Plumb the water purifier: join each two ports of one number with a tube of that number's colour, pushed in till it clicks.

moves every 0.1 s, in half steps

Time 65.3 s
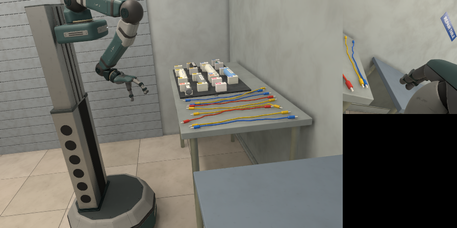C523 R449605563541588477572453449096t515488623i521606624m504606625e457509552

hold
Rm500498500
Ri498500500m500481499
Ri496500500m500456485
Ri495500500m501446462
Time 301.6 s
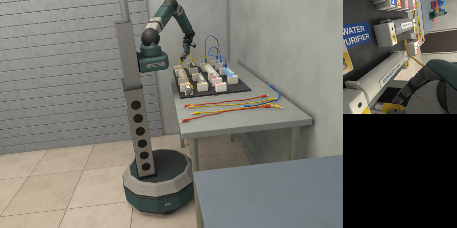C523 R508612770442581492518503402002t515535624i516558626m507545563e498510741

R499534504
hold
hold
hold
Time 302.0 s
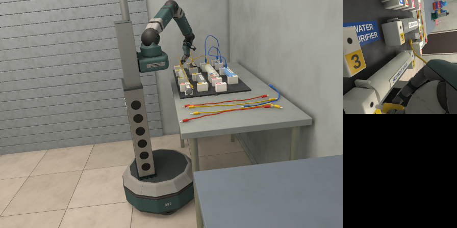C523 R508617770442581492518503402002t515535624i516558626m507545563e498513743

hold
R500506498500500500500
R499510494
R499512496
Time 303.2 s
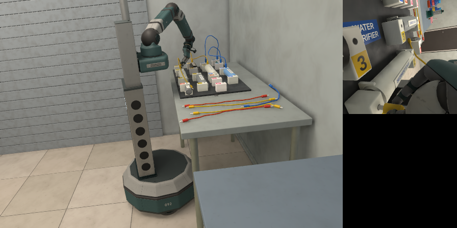C523 R508621770443581489515498401002t515535624i516558626m507545563e499517745

R502506502492504499500t505513496
R502506502494502499500
hold
R500502500
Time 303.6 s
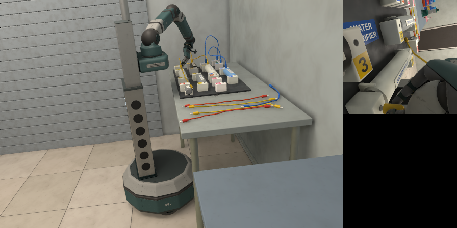C523 R509621770443581487514494401002t516534624i516558625m507545563e500519746

hold
hold
R501502504489504498500t504521491i504478490m500500501
R501502508479508497500t505529487i506471485
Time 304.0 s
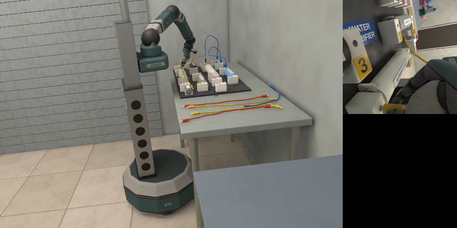C523 R509621771443581485512490401001t516535624i517558625m507545563e500521746

R501506508479506497500
R501512504t505529487i505469484m500500499
R500514500496502499500i506470484
R500516500
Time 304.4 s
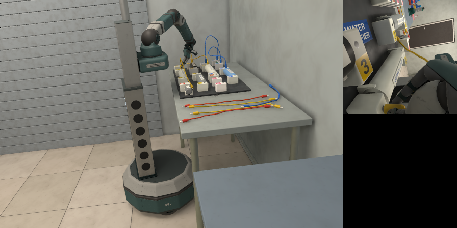C523 R509622771444580480509482402000t514536623i516558625m507545563e500527749

R500520500500500500500
R500522500
hold
Rt509527488
Rt506527487
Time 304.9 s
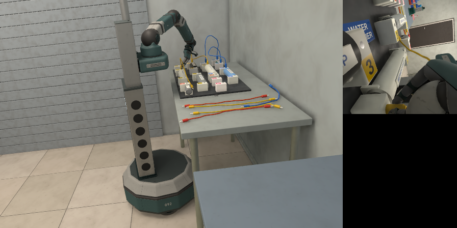C523 R509624771444580480509482402000t513537623i516558625m507545562e501529749

hold
hold
R498504498
R500496498
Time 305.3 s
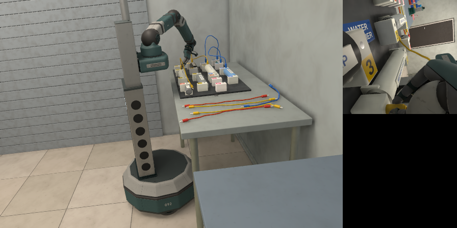C523 R509624771444580480509482402000t512538623i516558625m507545562e501528749

R500496500
Rt505520492i505476489
Rt501507498i501491498
Rt500499500i500501500
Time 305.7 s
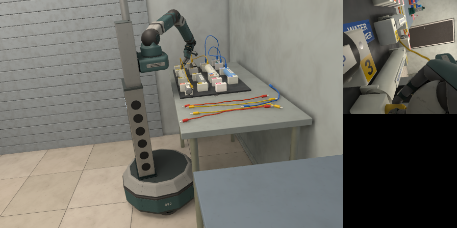C523 R509623772444580480509483402000t512537623i516559626m507545562e501528749

Rt500497500i500503500
Rt500495499i500504499
Rt501491500i499507499m500499505
Rt502492501i499507499m500499504
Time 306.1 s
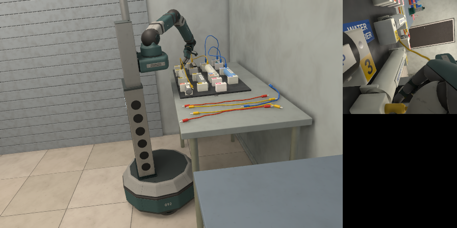C523 R509623772444580480509483402010t513530623i515566625m507544565e501528749

R500500498i500504500m500499507
Ri500501500
hold
Ri500499500m500500502
Rm500500502
Rm500500502
Rm500500502
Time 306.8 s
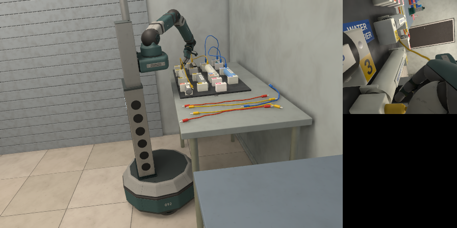C523 R509623771444580480509483402014t514526624i515568625m507543572e501528749

Rm500500502
R504496501
R519484505500504500500m499501501
R532464513502506500500
R527430530509502494500
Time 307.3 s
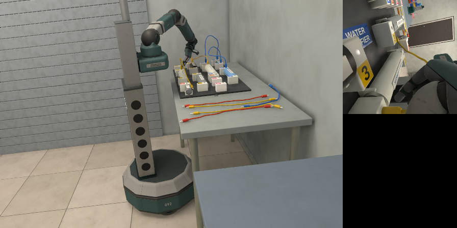C523 R513620773443580482507483402015t514526624i515568625m506543574e502527748

R510402547517496491500
R498392553527488494500
R499404545535482502500t501500500
R508436515535474517500t501504499i500496499m500500499
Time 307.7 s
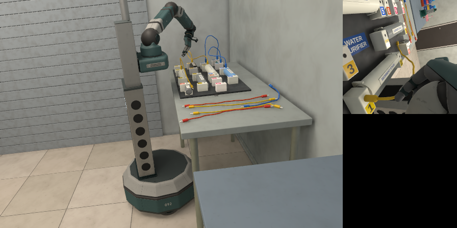C523 R514600783447584493514500401015t514526624i515568625m506544574e498514744

R511468482533468529500t501501500i500498500m501500500
R512492460530464536500t501505499i501495499m500500499
R510500452530462538500t501509498i501491498m500500497
R508504450528462536500t500497501i500503501m500500501
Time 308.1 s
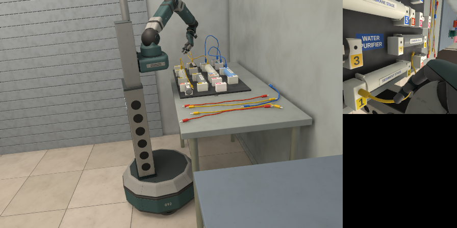C523 R515596777430571495534527410006t516532623i516562624m506543572e499505737

R506504450528460536500
R506506452528460534500
R507504454530460534500i499502500
R505504455529460532500
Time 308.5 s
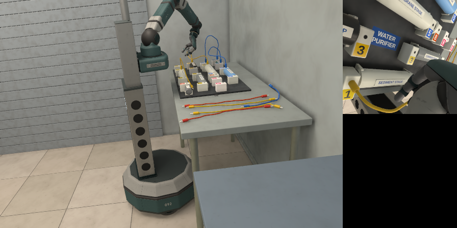C523 R517596767417554486547554430015t515526624i516568626m506543574e502500731

R503504455531458531500
R503504455531458529500
R503502455531458529500
R503502455531456527500
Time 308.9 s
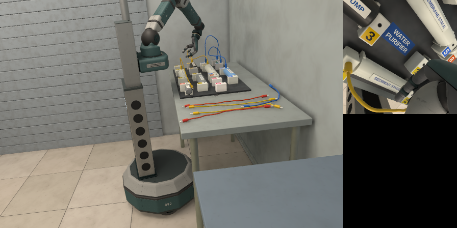C523 R517597756413540471549577459015t515526624i515568625m506543574e504497726

R503502457531456527500
R501502457529456528500
R501502457528454526500
R501500457530454525500
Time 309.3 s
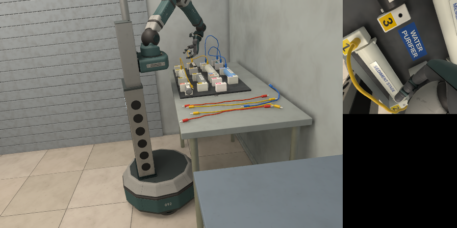C523 R518597747418532452541591491015t515526624i515568625m506543574e505494722

R501500457530454524500
R499500458530454524500
R499498456530452524500
R499498456530452522500
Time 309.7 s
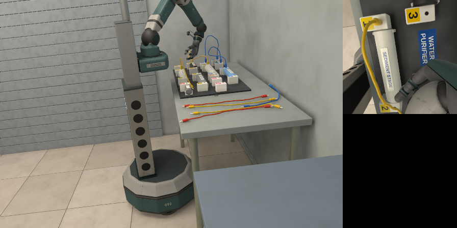C523 R519597737432531433522595522015t515526624i515568625m506543574e505491718

R499498456530452522500
R499498456530452522500
R499496456529452520500
R497498454529452520500
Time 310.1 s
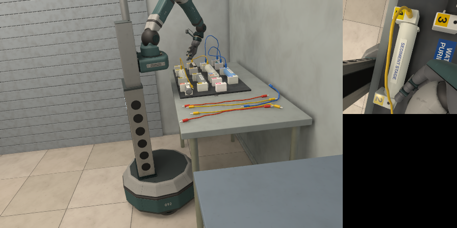C523 R520597727452538421497589545015t515526624i515568625m506543574e503487713

R496498452529452520500
R498498452529450520500
R498500452529450518500
R498504450529452518500
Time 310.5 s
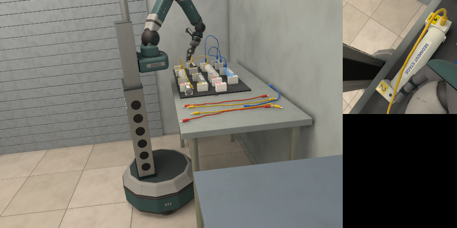C523 R520597717475551418468576557015t515526624i515568625m506543574e501482707

R498506448529452518500
R500510447531450517500
R499516445531450515500
R499524441531452515500
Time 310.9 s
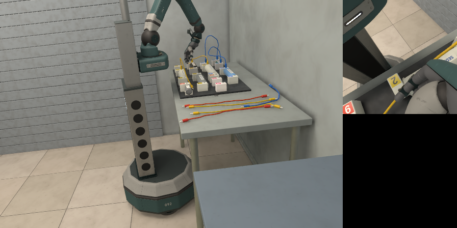C523 R521600706495566425440558555015t515526624i515568625m506543574e499479701

R498530439533452515500
R500542437534452513500
R500554437534452511500
R500566437534456509500
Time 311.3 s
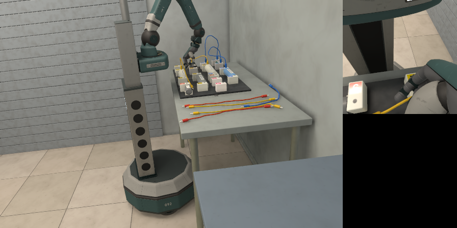C523 R522609693511582444419539543015t515526624i515568625m506543574e502479694

R500570439534458507500
R501566445529464503500
R501556455525470502500
R500534476514482502500
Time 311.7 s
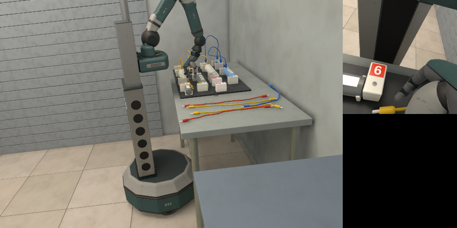C523 R522623682519592467408529528015t515526624i515568625m506543574e512483688

R499512492
hold
R498500502500500498500
R500500502
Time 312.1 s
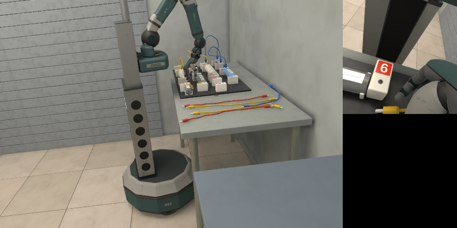C523 R522624681520593470408528526015t515526624i515568625m506543574e513484687

hold
hold
hold
R492520499500498500500
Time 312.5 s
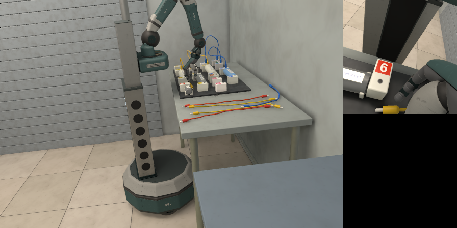C523 R522624681520593470408528526015t515526624i515568625m506543574e513484687

R486538500500496502500
R486546504500494502500
R493542505502494500500
R499536506502494500500
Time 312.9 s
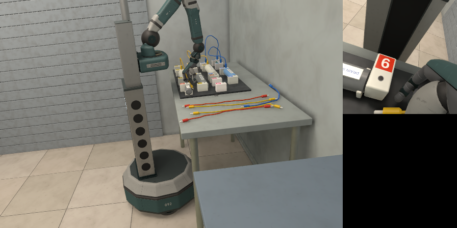C523 R520632682520593471407527523015t515526624i515568625m506543574e519490690

R505526507t500501500i500499500
R507516505500498500500t500505499i500496499m500500499
Rt500504500i500497500m499500500
R500502500t500503500i500497500
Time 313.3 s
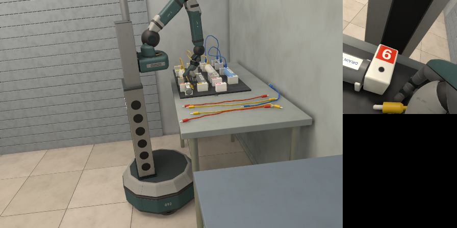C523 R521636683521594471406527521010t515529624i515565625m506543574e522493692

R500502500t500502501i500498501m500500501
Rt500503500i500496500
Rt500504500i501495500
Rt500505500i501494500
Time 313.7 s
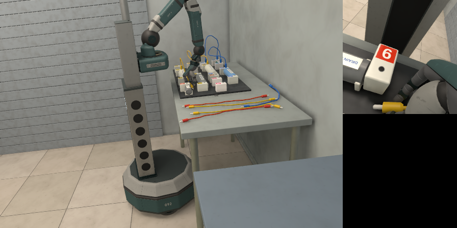C523 R521637683521594471406527521005t515532624i516561626m506543574e523494692

R500500500
Rt500503499i500497499m500500499
Rt501507497i501493497m500500497
Rt501510496i501490496
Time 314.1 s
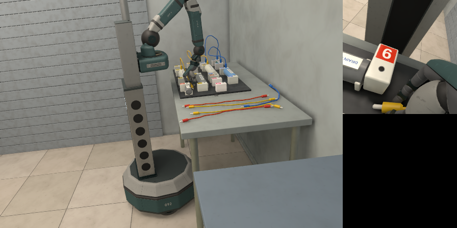C523 R521637683521594471406527521003t516533624i516559625m506544573e523494692

Ri501491497m500500497
Rt500511497i501491497m500500497
Rm500500497
Rm500500497
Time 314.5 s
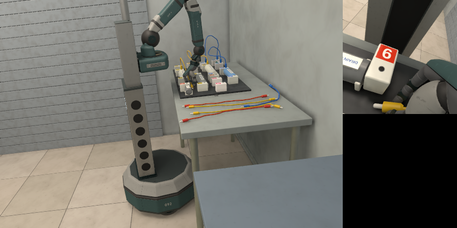C523 R521637683521594471406527521002t515534624i516559625m506544570e523494692

hold
Rt501510497m500500497
hold
Rm500500497
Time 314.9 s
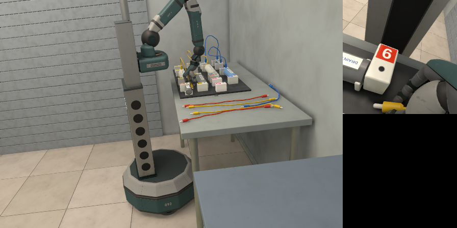C523 R521637683521594471406527521003t515534624i516559625m507544566e523494692

hold
Rt501508498i501493498m500500498
Rt500503499i500498499m500500501
Rt500499500i500501500
Rt500497500i500503500
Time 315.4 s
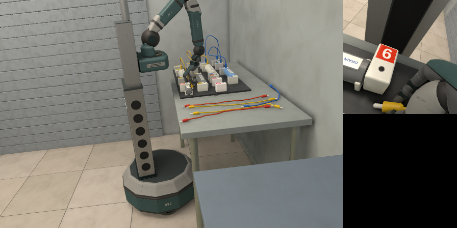C523 R521637683521594471406527521004t515533624i516560625m507544565e523494692

Rt500495500i500505500
Rt500493500i499507500m500500502
Rt500495500m500501504
Rm500500504
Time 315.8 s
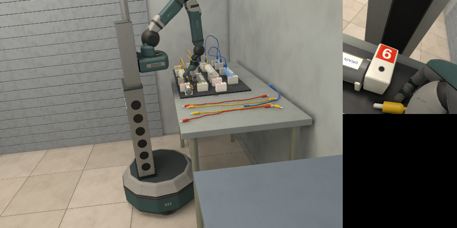C523 R521636683521594471406527521013t515526624i515565625m507544568e523493692

Ri500503500m500501504
Rm500500502
Rm499500502
Ri500502501m499500502
R500500500m500500502
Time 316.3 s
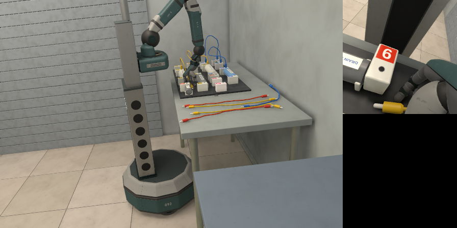C523 R521636683521594471406527521015t515526624i516567625m506544572e523493692

R497492496i499503501
R493484493500502500500m500500501
Ri499500500m500499501
R498494498
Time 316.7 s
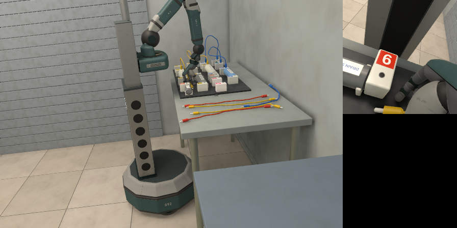C523 R520634682521594471406527522016t515526624i515569626m506544574e521491691

Ri500498499
hold
R500502500
R505508503498502498500
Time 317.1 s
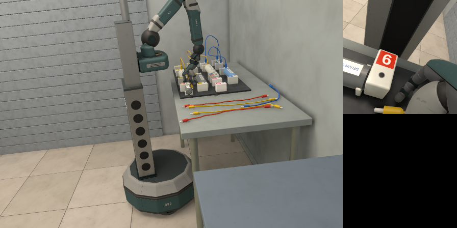C523 R520634682521594471406527522015t515526624i515567625m506543574e521491691

R507512507498504498500
R505510505
hold
hold
R500500500t500504500i500497500
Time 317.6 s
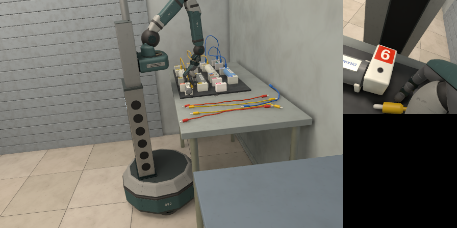C523 R521636683521593470407528523015t515526624i515567625m506543574e522493692

Rt500503500i500498500
Rt500503500i500497500
Rt500502500
Rt500501500
Rt500503499i500498499
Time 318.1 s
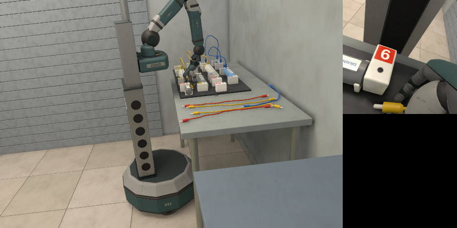C523 R521636683521593470407528523009t515530624i515564625m506543574e522493692

Rt500499500i500501500
R502502500t500503500i500498500
Ri500498501
Rt500504501
